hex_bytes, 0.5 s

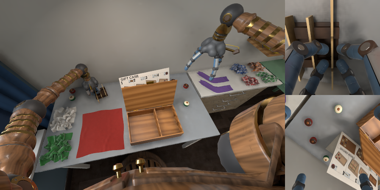R 387 495 561, 0 100 0, -98 0 -19, 195, tips 0 -110 179, 109 0 179, 0 109 179, -109 0 179. L -448 861 617, 0 100 -1, -31 -1 -95, 30, tips 0 25 179, 24 0 179, 0 -25 179, -24 0 179. Base. Camera 909, 0 83 56, 100 0 0

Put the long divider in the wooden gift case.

8008008008008008000008008008008008008008008008008008008008007FD88D800800800D87800800800800800800800800800800800800800800800
